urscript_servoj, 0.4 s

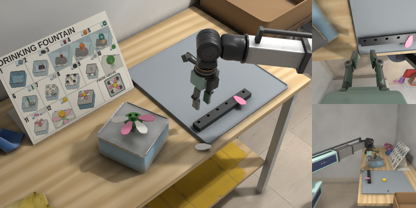R joints 42 96 140 140 0 -95 52, 595 -497 131, 1 0 -100, -100 7 -1, 33. Torso joints 596. Base. Camera 1320 125 1109, -45 -52 -72, -76 65 0
servoj([0.7410, 1.6701, 0.140, 0.140, 0.0047, -1.6649, 0.9014])
rq_move(167)
set_torso([0.596])
set_base([0.000, 0.000, 0.0000])

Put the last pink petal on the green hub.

servoj([0.8408, 1.6400, 0.093, 0.093, -0.0027, -1.6425, 0.7587])
rq_move(160)
